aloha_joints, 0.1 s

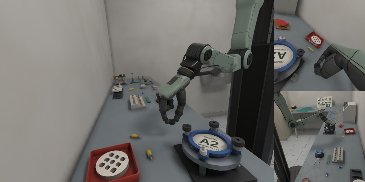R joints -4 5 100 -12 -70 20, 616 17 83, 0 1 -100, 97 -26 0, 8, tips 20 38 149, 21 76 150, 8 53 76, -13 50 68. Torso joints 749. Camera 929 355 317, -44 -86 -25, -88 48 -8
[-0.071, 0.087, 1.741, -0.209, -1.213, 0.349, 0.07, 0.020, 0.038, 0.149, 0.021, 0.076, 0.150, 0.008, 0.053, 0.076, -0.013, 0.050, 0.068, 0.749]

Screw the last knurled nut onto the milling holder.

[-0.143, 0.138, 1.783, -0.244, -1.323, 0.394, 0.00, 0.021, 0.049, 0.146, 0.023, 0.064, 0.147, 0.008, 0.054, 0.076, -0.013, 0.050, 0.068, 0.749]
